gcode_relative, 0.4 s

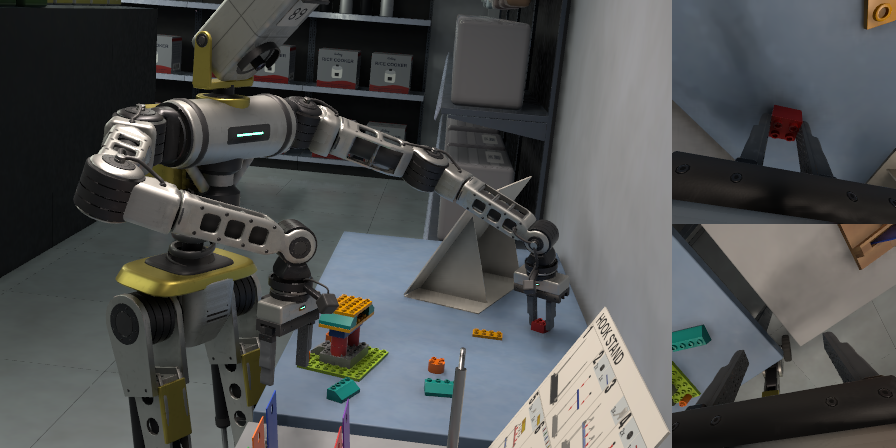R 409 -223 102, 0 0 -100, 8 -100 0, 88. L 515 546 21, 2 26 -97, -100 9 0, 30. Base. Camera 1258 -1304 675, -56 79 -23, 80 59 7

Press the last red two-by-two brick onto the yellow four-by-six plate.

T1 G91 G1 X0.0 Y-0.4 Z-0.2 A0.0 B0.1 C-0.2 S87.6
T2 G91 G1 X-3.2 Y-7.2 Z18.9 A0.1 B-0.2 C1.0 S20.6
